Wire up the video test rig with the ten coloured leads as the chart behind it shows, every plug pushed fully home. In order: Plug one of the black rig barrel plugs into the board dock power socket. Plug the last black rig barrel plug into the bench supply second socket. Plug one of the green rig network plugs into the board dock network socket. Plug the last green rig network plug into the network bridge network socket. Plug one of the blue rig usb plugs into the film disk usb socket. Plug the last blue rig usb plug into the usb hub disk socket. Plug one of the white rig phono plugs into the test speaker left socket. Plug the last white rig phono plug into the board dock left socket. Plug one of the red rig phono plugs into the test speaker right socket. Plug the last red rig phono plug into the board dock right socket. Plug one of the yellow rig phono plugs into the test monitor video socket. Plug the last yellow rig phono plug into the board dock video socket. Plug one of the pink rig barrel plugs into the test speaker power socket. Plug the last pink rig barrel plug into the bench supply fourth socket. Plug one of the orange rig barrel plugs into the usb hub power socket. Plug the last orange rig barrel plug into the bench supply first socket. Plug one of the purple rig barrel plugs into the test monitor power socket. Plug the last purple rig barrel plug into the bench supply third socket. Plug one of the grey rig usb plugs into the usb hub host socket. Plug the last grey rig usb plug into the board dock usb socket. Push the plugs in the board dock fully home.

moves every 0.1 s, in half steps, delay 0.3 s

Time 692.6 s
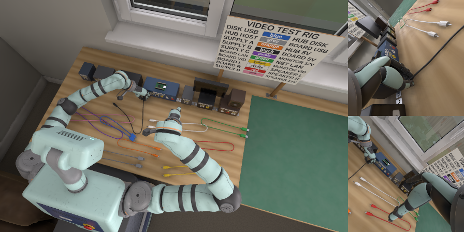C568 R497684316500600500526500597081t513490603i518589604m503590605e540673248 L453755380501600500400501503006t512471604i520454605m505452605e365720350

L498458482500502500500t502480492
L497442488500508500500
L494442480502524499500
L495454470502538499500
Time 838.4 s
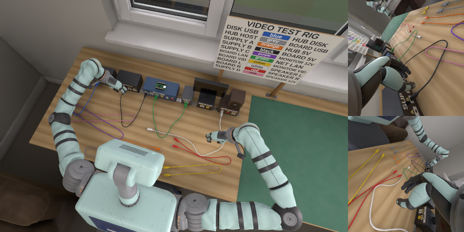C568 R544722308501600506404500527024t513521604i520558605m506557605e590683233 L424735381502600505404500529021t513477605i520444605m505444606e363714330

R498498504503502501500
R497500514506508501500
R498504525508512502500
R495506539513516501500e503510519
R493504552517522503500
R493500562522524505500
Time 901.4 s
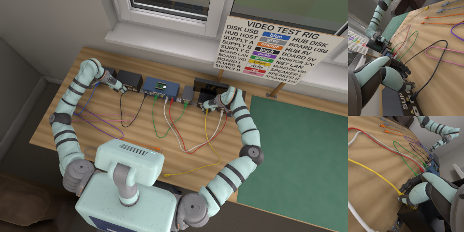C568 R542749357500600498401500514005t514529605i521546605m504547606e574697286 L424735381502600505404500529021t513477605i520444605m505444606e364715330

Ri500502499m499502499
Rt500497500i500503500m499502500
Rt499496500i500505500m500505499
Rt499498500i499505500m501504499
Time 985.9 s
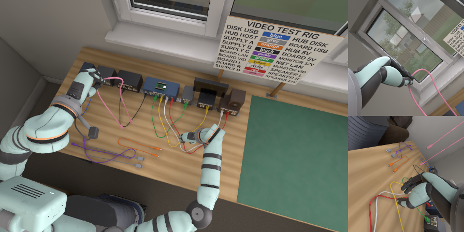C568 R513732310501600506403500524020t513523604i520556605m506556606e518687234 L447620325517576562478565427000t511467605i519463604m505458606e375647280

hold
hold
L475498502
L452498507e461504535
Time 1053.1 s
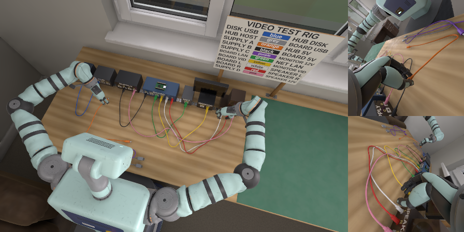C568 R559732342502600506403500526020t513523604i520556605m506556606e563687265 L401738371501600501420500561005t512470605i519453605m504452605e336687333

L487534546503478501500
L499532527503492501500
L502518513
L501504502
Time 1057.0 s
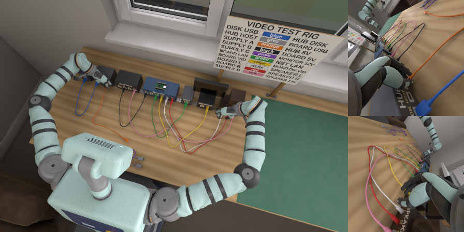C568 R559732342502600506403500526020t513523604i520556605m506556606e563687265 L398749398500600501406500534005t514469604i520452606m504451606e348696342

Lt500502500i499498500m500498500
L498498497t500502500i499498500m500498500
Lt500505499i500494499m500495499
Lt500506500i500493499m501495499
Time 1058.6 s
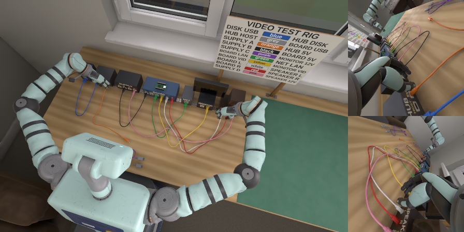C568 R559732341501600506403500526020t513523604i520556605m506556606e563687265 L399737390501600506404499527021t513477605i520444605m505444605e337688334

hold
hold
hold
hold
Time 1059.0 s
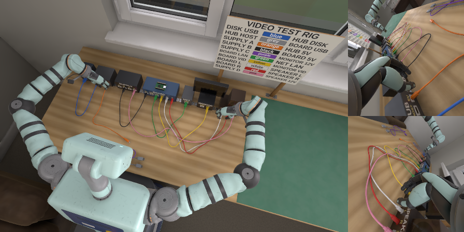C568 R559732342502600506403500526020t513523604i520556605m506556606e563687265 L399736388501600506404500527021t513477605i520444605m505444605e337688334

L507498481500512500500
L514500460500528500500
L524502441500544500500e515492509
L530502425498556501500e520496513
L537504411497568502500e528498517
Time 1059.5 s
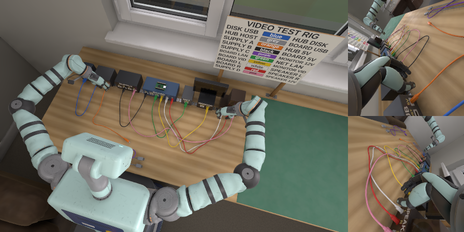C568 R559732342502600506403500526020t513523604i520556605m506556606e563687265 L401736384502600506407500536021t513477605i520444605m505444605e337688334

L543506401497576502500
L545506397498580501500
L544506395498580501500
L544504395498580504500
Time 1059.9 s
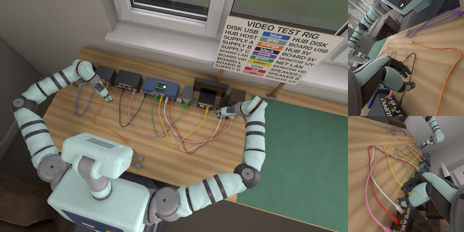C568 R559732342502600506403500526020t513523604i520556605m506556606e563687265 L409738366503600503436499577021t513477605i520444605m505444605e341686336

L544504395498580504500
L544506395498580504500
L543506398498578501500
L538504408498570501500
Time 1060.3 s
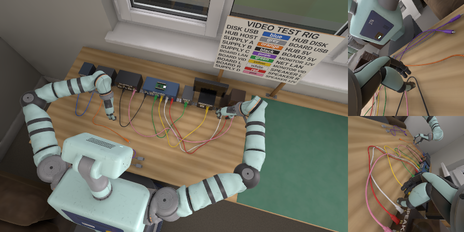C568 R559732342502600506403500526020t513523604i520556605m506556606e563687265 L420739343502600502492499600021t513477605i520444605m505444605e352685342

L531504423499560503500
L523504440498544501500
L515502457498530501500
L506500477500516500500
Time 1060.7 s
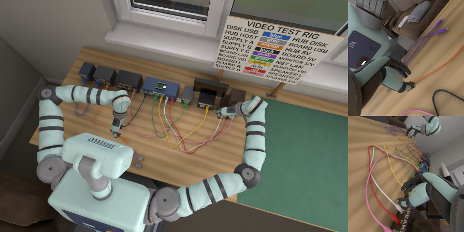C568 R559732342501600506403500526020t513523604i520556605m506556606e563687265 L429741323500600501545499589021t513477605i520444605m505444605e371684346

hold
L497496499499500498500
hold
hold
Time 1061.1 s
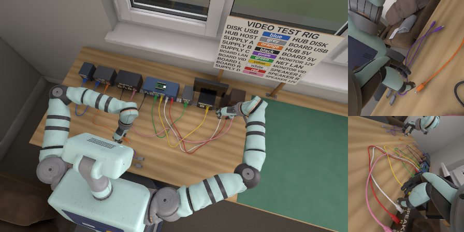C568 R559732342501600506403500526020t513523604i520556605m506556606e563687265 L431742317499600500557500582021t513477605i520444605m505444605e378684347

L499498498
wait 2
L499512503
L503528508500498500500
L504536509
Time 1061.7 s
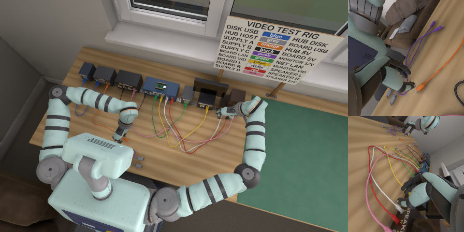C568 R559732342501600506403500526020t513523604i520556605m506556606e563687265 L431742318500600500557500582021t513477605i520444605m505444605e377684347

L501536509500498500500
L501532504
L498528501
L497520499
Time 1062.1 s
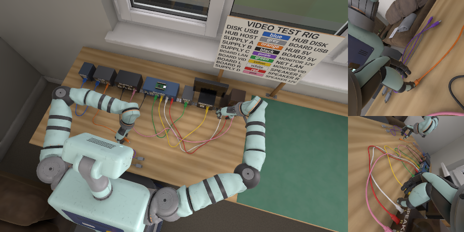C568 R559732342501600506403500526020t513523604i520556605m506556606e563687265 L432750320499600499556501583021t513477605i520444605m505444605e379689348

L498514497
L498506497
hold
L497500499
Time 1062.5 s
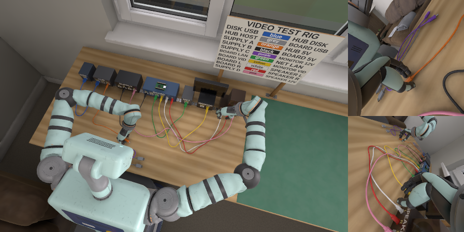C568 R559732342501600506403500526020t513523604i520556605m506556606e563687265 L432755320500600500556501583021t513477605i520444605m505444605e379692348

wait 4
L497500499
L496500501
hold
hold
Lt501497500i500503500m500503500
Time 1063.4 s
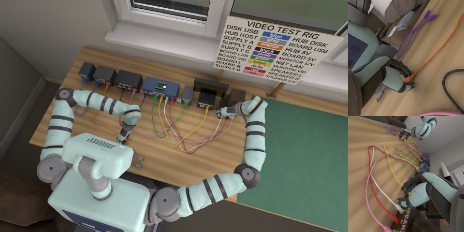C568 R559732342501600506403500526020t513523604i520556605m506556606e563687265 L432755320500600500556500583020t512477604i520444605m505444605e379692348

Lt501495500i500505500m500505500
Li500505500
Lt501494500i500505500m500505500
Lt501494500i500505500m500505500
L496500498500500500500t501493500i500505500m500505500
Lt501492499i500506500m500505500
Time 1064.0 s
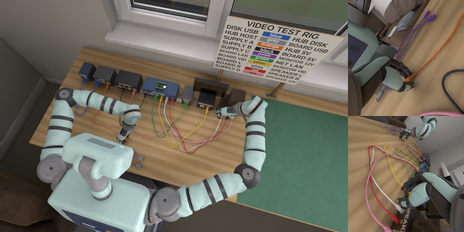C568 R559732342501600506403500526020t513523604i520556605m506556606e563687265 L432755320500600500556500583014t512475605i520449605m505448605e379692348

L496502498t501496499i500506500m500501500
Lt501491498i499502499m500502499
Lt502484495i498505497m500506497
Lt503477491i497508495m500509495
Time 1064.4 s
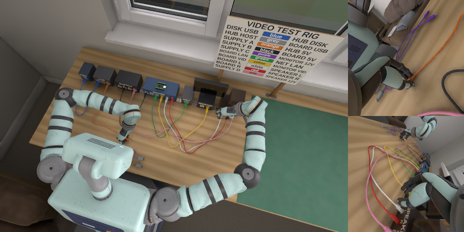C568 R559732342501600506403500526020t513523604i520556605m506556606e563687265 L432755321500600501556499583008t512473606i520454606m505452606e379692348

Lt503477491
L496498498t503477491i498510495m499510495
L496480498
L497460502500496500500t503478492
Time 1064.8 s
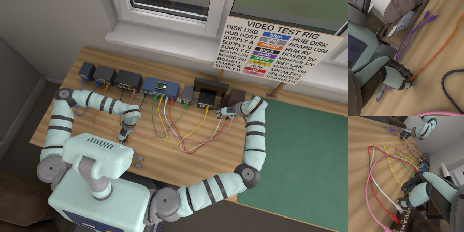C568 R559732342501600506403500526020t513523604i520556605m506556606e563687265 L432755321500600501556500583005t512472605i519454606m506453605e379692348

L490448518500480500500m499511495
L485444539499464498500
L478452557499450498500e441480491
L476462569500438500500
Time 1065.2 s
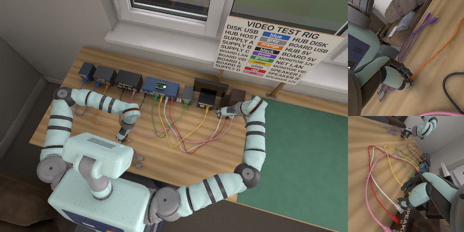C568 R559732342501600506403500526020t513523604i520556605m506556606e563687265 L432749321500600501553500585005t512471605i520454605m505453605e375688347

L476466573500434500500
L474470574500434500500
L474476574502434499500
L475486571500434500500
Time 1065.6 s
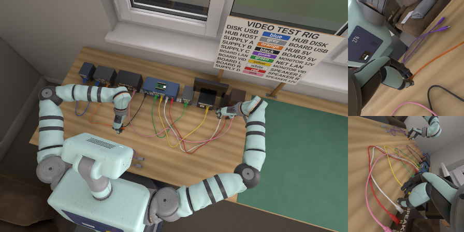C568 R559732342501600506403500526020t513523604i520556605m506556606e563687265 L427740335501600500514500599005t512471605i520454605m506453606e361685345

L476494573500436500500
L474502574502436499500
L476508573502434499500
L475516571502434499500
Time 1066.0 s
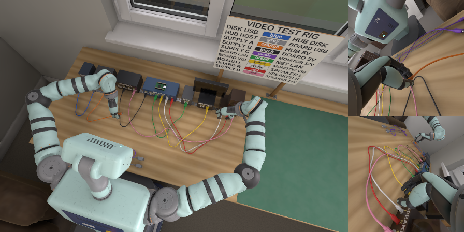C568 R559732342501600506403500526020t513523604i520556605m506556606e563687265 L422736352501600500464500593005t512471605i520454605m506453606e350686341

L477520570503436501500
L477520567503440501500
L483526561502450499500
L491532552503464498500
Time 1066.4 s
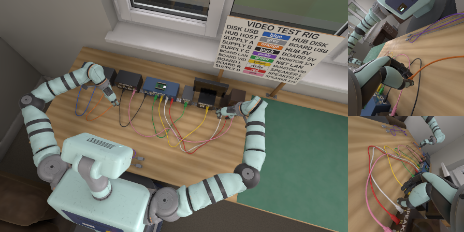C568 R559732342501600506403500526020t513523604i520556605m506556606e563687265 L416739368501600500423500564005t512471605i520454605m506453606e344690338

L500534536504480499500e514516510
L503530522e520514513
L504518509e515512509
L502504499500500500500
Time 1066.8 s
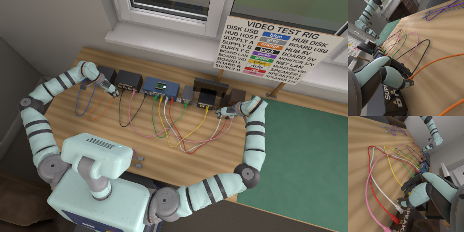C568 R559732342502600506403500526020t513523604i520556605m506556606e563687265 L413744381501600501407500536005t512471605i520454605m506453606e342692338

Li498510496m499512494
hold
L499498498502500499500
hold
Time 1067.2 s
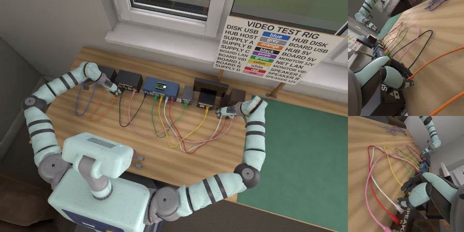C568 R559732342502600506403500526020t513523604i520556605m506556606e563687265 L413749384500600501406500533005t512471605i520454605m506453606e344694339

hold
hold
L502496511500498500500
L506498524500496500500
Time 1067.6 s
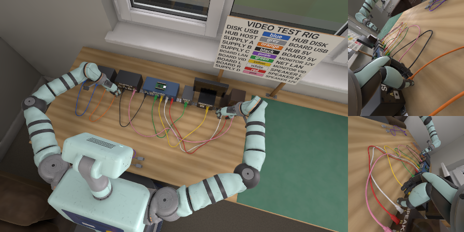C568 R559732342501600506403500526020t513523604i520556605m506556606e563687265 L413749384501600502406500533005t512471605i521454605m507453606e344694339

L508498526
L506498520500498500500
L505496516
L503496512
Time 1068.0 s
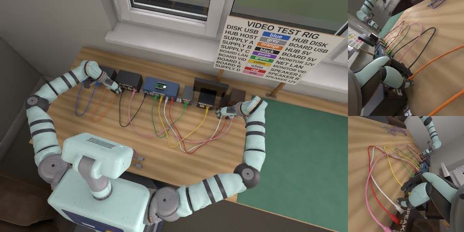C568 R559732342502600506403500526020t513523604i520556605m506556606e563687265 L414749388501600502405500531005t512471605i521454605m507453606e346695340

L501496509503500501500
L497496509
L498498511m497513493
L499498513
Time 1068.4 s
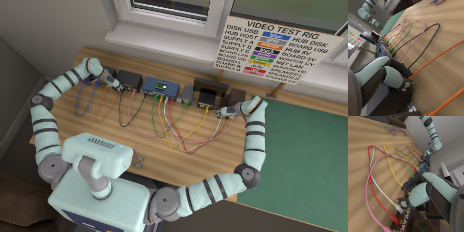C568 R559732341502600506403500526020t513523604i520556605m506556606e563687265 L415749391501600502405500531005t513471605i521454605m507452606e351695342

L497498514
hold
L497496509t501479491m503511494
L498494508
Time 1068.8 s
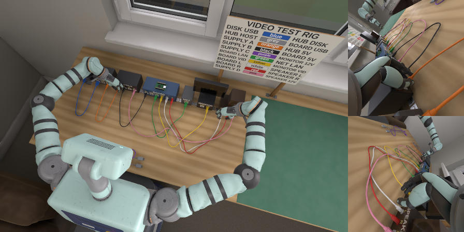C568 R559732341501600506403500526020t513523604i520556605m506556606e563687265 L416749392500600502405500531005t514470605i522453606m502452606e352696343

L501496504
L502500503
L501502504
L496502505
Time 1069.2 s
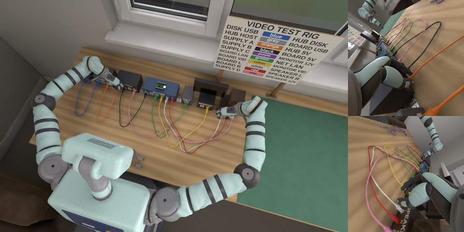C568 R559732342501600506403500526020t513523604i520556605m506556606e563687265 L416749393500600502405500531005t515469605i522452606m505451606e353696343

L494498506
L495496508
L496496501
L497496495
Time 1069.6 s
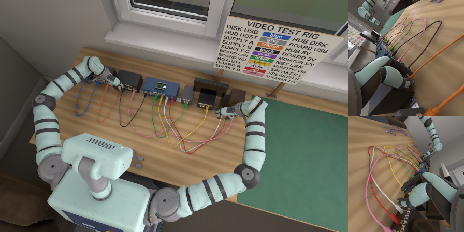C568 R559732341501600506403500526020t513523604i520556605m506556606e563687266 L416749394500600502405500531005t515469605i523452606m505451606e353696343

L497496495
hold
hold
Lt501490497i498506498m500507497
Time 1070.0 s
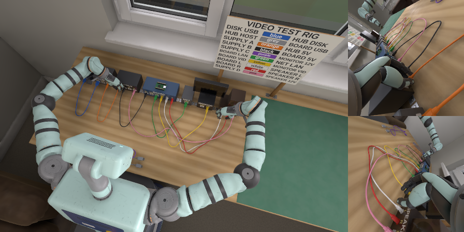C568 R559732342501600506403500526020t513523604i520556605m506556606e563687265 L416749393500600502405500531005t515469605i522452606m505451606e352696343

Lt501500500i501500500m500501500
Lt500501500i500499500m500499500
Lt500501500i500498500m500498500
Lt500502499i499498499m500498499
Lt500502499i500497499m500498499
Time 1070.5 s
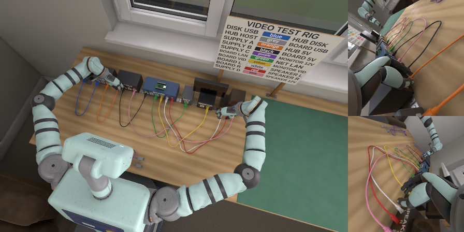C568 R559732342501600506403500526020t513523604i520556605m506556606e563687265 L416749393500600502405500531007t515470605i523451606m505450607e352696343

Lt499506500i499492499m500494499
Li498494500m500495500
Lt499504500i498497500m500497500
Lt499502500m500498500
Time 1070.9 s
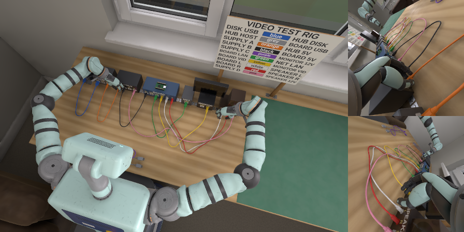C568 R559732342501600506403500526020t513523604i520556605m506556606e563687265 L415749393500600502405500531012t514472604i522448605m505447606e352696343

L499488496
L499470491m500498500
L500454481502498499500m500500501
L501448466503494498500m500501500
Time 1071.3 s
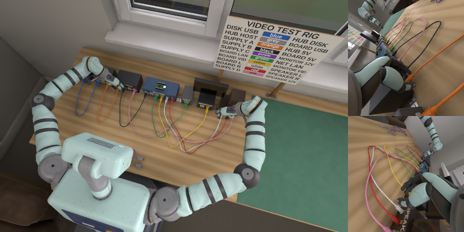C568 R559732342502600506403500526020t513523604i520556605m506556606e563687265 L415749393500600502405500531020t513477605i520444605m505445605e352695343

L505452456503494498500
L505462461503496498500
L504476473502496499500
L501490487
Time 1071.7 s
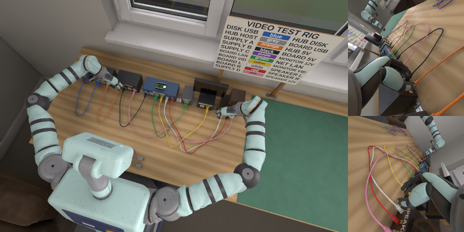C568 R559732342501600506403500526020t513523604i520556605m506556606e563687265 L416740388501600505404500528021t513477605i520444605m505444606e345690339

hold
hold
hold
L498496497
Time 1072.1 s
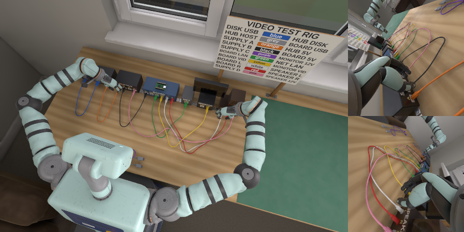C568 R559732342501600506403500526020t513523604i520556605m506556606e563687265 L417736384501600506403500526020t513477605i520444605m505444605e343688338

hold
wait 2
B500498500
B500490500
B500478500
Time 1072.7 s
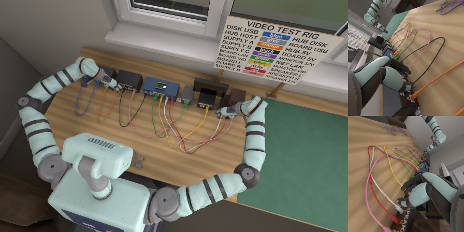C568 R559732342501600506403500526020t513523604i520556605m506556606e563687265 L417736384501600506403500526020t513477605i520444605m505444605e343688338

B501467501
B501458501
B501449500
B501443500
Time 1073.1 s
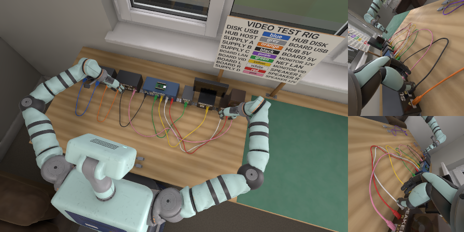C568 R567732340502600506403500526020t513523604i520556605m506556606e571687263 L425736381502600506403500526020t513477605i520444605m505444605e352688336

B501439501
B501436501
B501435501
B501437501
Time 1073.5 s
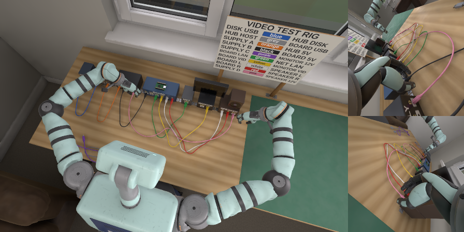C568 R591732334502600506403500526020t513523604i520556605m506556606e595687257 L449736375502600506403500526020t513477605i520444605m505444605e375688329

B501442500
B500447500
B500455500
B501464501
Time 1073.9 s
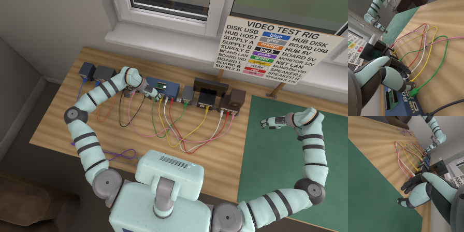C568 R618732327501600506403500525020t513523604i520556605m506556606e622687251 L476736368501600506403500526020t513477605i520444605m505444605e402688322

B501475500
B500486500
hold
hold
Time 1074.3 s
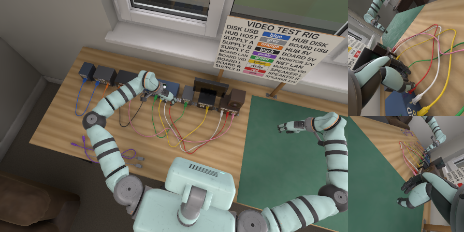C568 R633732323501600506403500525020t513523604i520556605m506556606e635687247 L491735364501600506403500525020t513477605i520444605m505444605e415688318

hold
hold
hold
hold
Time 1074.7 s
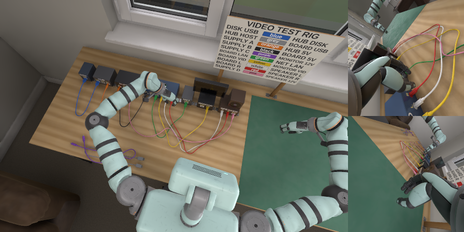C568 R634732323502600506403500525020t513523604i520556605m506556606e639687246 L492736364502600506403500525020t513477605i520444605m505444605e418688317

hold
hold
L479498490500498500500
L457500482500494500500
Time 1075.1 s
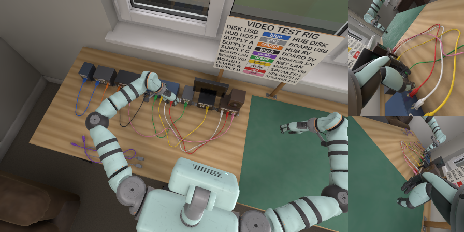C568 R635732323501600506403500525020t513523604i520556605m506556606e639687246 L492736364501600506403500526020t513477605i520444605m505444605e419688318

L434500476500490500500
L415500469497490499500
L401502462497488499500
L392504458498486501500
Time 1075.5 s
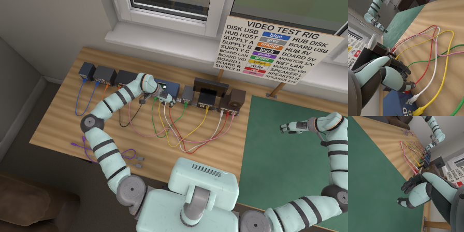C568 R635732323501600506403500525020t513523604i520556605m506556606e639687246 L484736360501600506402500521020t513477605i520444605m505444605e411687312

L389504458498484501500
L389502458496484501500
L387502459496486501500
L387504459498486501500
